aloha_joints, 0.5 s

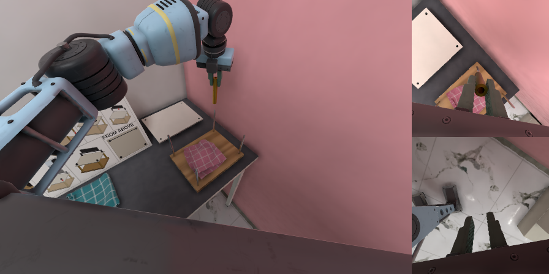R joints 31 47 -105 87 3 -38 99, 65 -316 502, 0 -1 -100, -1 -100 1, 22. L joints 114 6 -84 52 83 -87 38, 653 46 1102, 25 -5 -97, -15 -99 1, 17. Torso joints 473. Base. Head 8 50. Camera 144 10 1389, 64 9 -77, 14 -99 0
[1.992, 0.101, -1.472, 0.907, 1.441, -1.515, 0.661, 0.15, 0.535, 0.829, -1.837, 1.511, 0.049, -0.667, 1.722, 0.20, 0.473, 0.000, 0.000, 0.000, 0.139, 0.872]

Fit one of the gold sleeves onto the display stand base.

[1.923, 0.075, -1.483, 0.855, 1.400, -1.453, 0.638, 0.00, 0.535, 0.829, -1.838, 1.511, 0.049, -0.667, 1.722, 0.20, 0.473, 0.000, 0.000, 0.000, 0.139, 0.870]
